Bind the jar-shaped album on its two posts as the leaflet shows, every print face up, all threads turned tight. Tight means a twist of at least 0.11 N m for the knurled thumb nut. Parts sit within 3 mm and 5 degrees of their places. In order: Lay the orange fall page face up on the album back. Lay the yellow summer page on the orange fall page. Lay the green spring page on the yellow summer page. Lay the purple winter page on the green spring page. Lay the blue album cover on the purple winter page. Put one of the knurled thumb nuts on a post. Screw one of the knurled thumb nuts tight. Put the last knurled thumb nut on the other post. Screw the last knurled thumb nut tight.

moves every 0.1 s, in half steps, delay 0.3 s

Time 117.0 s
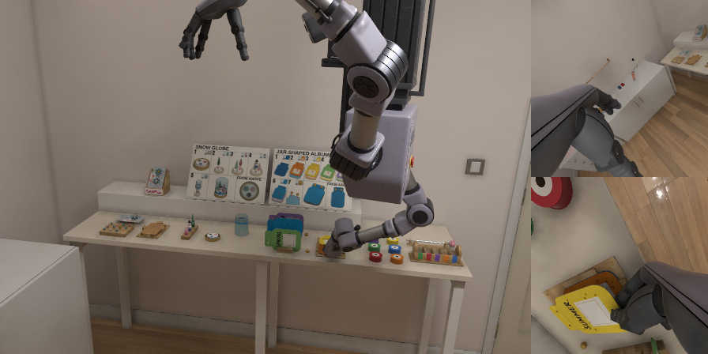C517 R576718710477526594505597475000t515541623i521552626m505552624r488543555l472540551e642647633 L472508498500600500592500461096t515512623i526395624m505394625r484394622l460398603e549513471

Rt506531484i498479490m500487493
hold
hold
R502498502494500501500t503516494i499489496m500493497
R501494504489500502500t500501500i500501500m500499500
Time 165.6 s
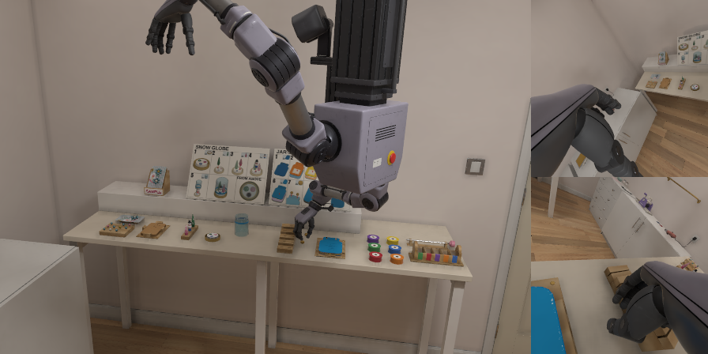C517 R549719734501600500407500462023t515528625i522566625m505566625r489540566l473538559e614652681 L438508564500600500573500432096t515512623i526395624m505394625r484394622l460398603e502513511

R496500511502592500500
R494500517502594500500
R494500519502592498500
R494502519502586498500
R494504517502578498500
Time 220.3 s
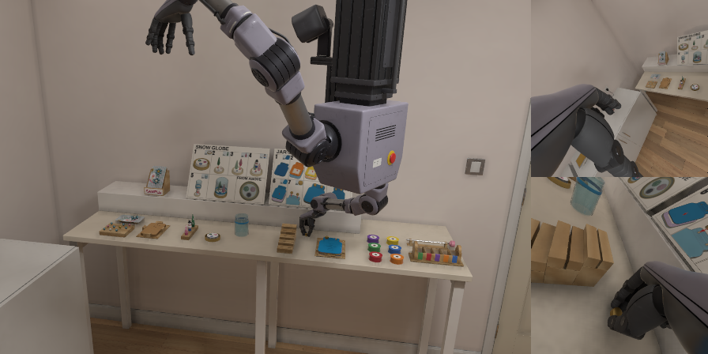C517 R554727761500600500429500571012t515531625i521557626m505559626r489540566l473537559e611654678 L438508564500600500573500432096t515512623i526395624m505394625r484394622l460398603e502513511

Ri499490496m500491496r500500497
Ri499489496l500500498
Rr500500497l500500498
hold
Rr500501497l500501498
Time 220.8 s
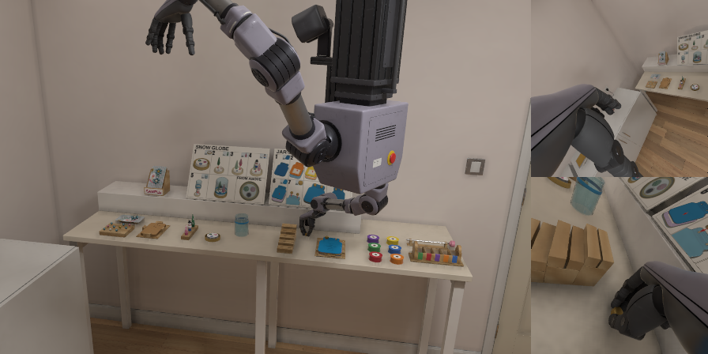C517 R554727761500600500429500571009t515534624i521557625m505559625r489540562l473537556e611654678 L438508564500600500573500432096t515512623i526395624m505394625r484394622l460398603e502513511

R500488500498494500500
R502468500498482500500
R508452500500462500500r500501498l500501498
R514448493500442502500
R526460485500426502500
R537480479498414500500
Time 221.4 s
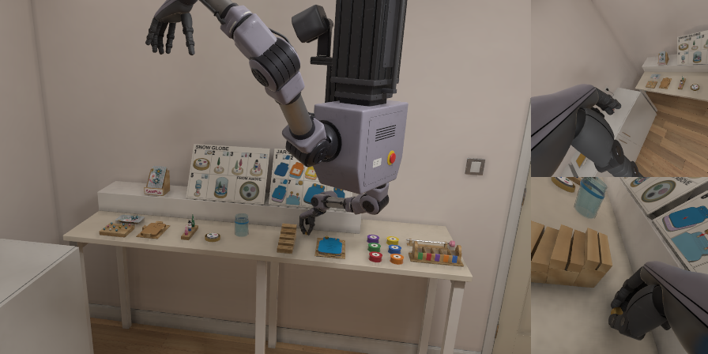C517 R554724761500600500425500567009t515534624i521557625m505559625r488541558l473538553e613653679 L438508564500600500573500432096t515512623i526395624m505394625r484394622l460398603e502513511

R547494473498406500500r500501500l500501499
R553498470498404502500
R560498466498402502500
R562498466498402502500
R560500466498404502500
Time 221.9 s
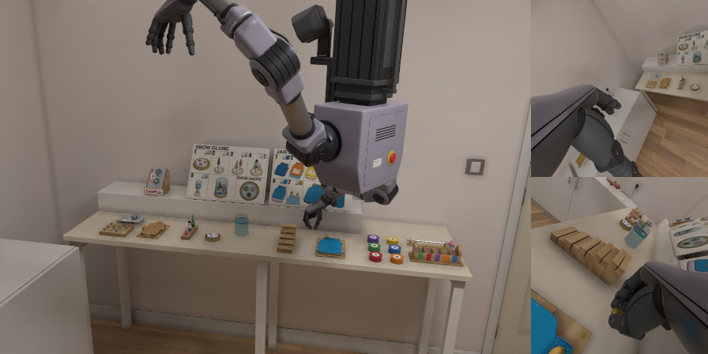C517 R562716757501600501400501504009t515534624i521557625m505559625r488542556l472539551e624646691 L438508564500600500573500432096t515512623i526395624m505394625r484394622l460398603e502513511

R560500466498402500500
R554500469498408498500
R546502475498416498500
R537504481497428497500
R524504485497446497500
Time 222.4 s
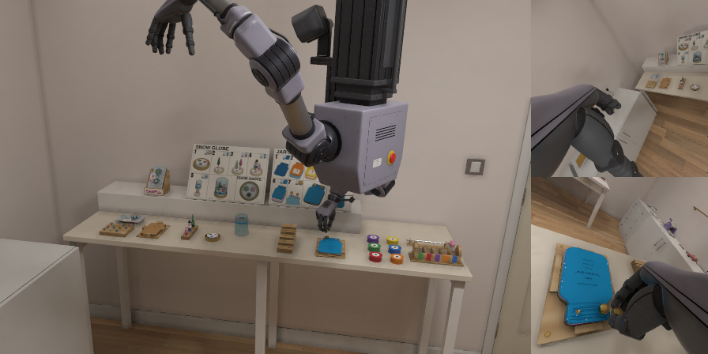C517 R578716748499600501435500424009t515534624i521557625m505559625r488543556l472540551e622642699 L438508564500600500573500432096t515512623i526395624m505394625r484394622l460398603e502513511

R512502490498466498500
R507502495500484498500
hold
hold
hold
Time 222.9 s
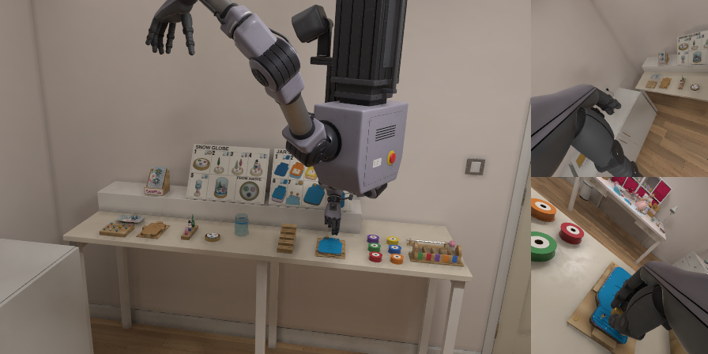C517 R587717743499600500487500401009t515534624i521557625m505559625r488543556l472540551e614643698 L438508564500600500573500432096t515512623i526395624m505394625r484394622l460398603e502513511

R506506499
R512514501
R510516500
R502514500
R498512500
R500510500
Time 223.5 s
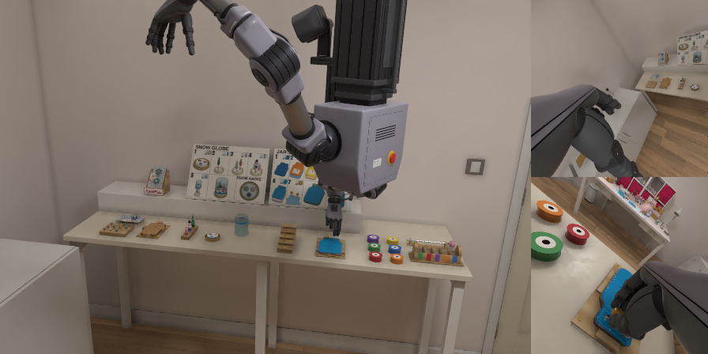C517 R588718743500600500489500401009t515534624i521557625m505559625r488543556l472540551e614643698 L438508564500600500573500432096t515512623i526395624m505394625r484394622l460398603e502513511

R502506502
R500504502
hold
R500502498
hold
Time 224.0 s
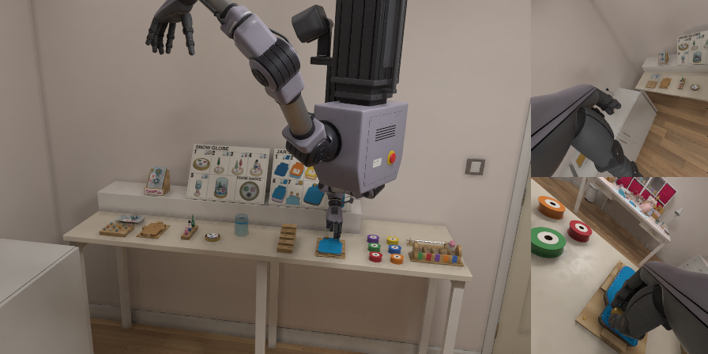C517 R589721743500600500489500401009t515534624i521557625m505559625r488543556l472540551e612643698 L438508564500600500573500432096t515512623i526395624m505394625r484394622l460398603e502513511

hold
hold
R500502500
R500504500500514500500
R500504500500532500500
R502502500500554500500
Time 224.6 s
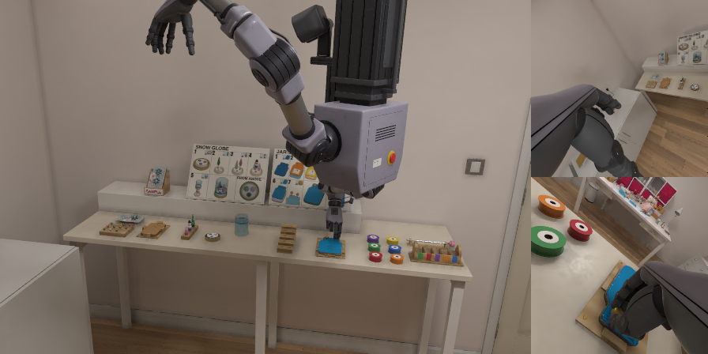C517 R589722743500600500489500401009t515534624i521557625m505559625r488543556l472540551e611643698 L438508564500600500573500432096t515512623i526395624m505394625r484394622l460398603e502513511

R500500500500572500500
R500498498500592500500
R500498498500604500500
R500500498500606502500
R498500500502608502500
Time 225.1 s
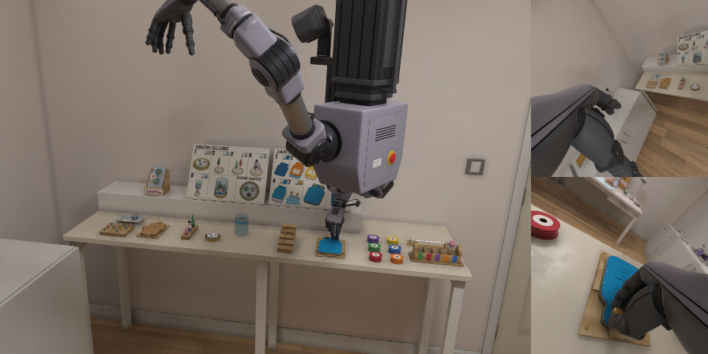C517 R589723743501600500446500416009t515534624i521557625m505559625r488543556l472540551e621643697 L438508564500600500573500432096t515512623i526395624m505394625r484394622l460398603e502513511

R498500500502608500500
R498500500502606500500
R500500500502598502500
R500500500503592503500
R498500500502588500500
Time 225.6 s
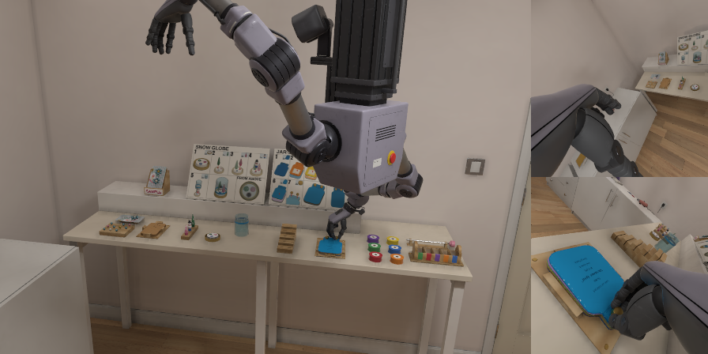C517 R588723742502600499400502499009t515534624i521557625m505559625r488543556l472540551e648638686 L438508564500600500573500432096t515512623i526395624m505394625r484394622l460398603e502513511

R498498500502584500500
R498498500502588498500
R498500502502592498500
R500502502502600498500
R500500502502604498500t503519493i499491497
